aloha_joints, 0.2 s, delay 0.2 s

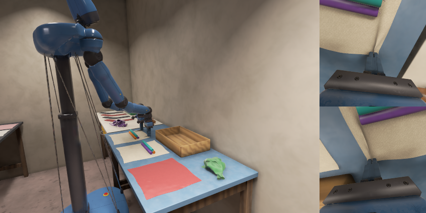R joints -33 27 48 0 -74 30, 496 52 19, 0 0 -100, -5 100 0, 2. L joints 6 9 74 0 -83 -3, 485 255 20, 0 0 -100, -5 100 0, 2. Torso joints 786. Base. Camera 39 -1422 541, 36 92 -17, 93 -37 -4
[0.098, 0.164, 1.289, 0.001, -1.452, -0.050, 0.02, -0.573, 0.467, 0.835, 0.000, -1.297, 0.528, 0.02, 0.786, 0.000, 0.000, 0.000]

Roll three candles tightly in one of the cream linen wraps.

[0.102, 0.095, 1.461, 0.007, -1.525, -0.054, 0.03, -0.593, 0.374, 1.074, -0.015, -1.425, 0.550, 0.03, 0.787, 0.000, 0.000, 0.000]
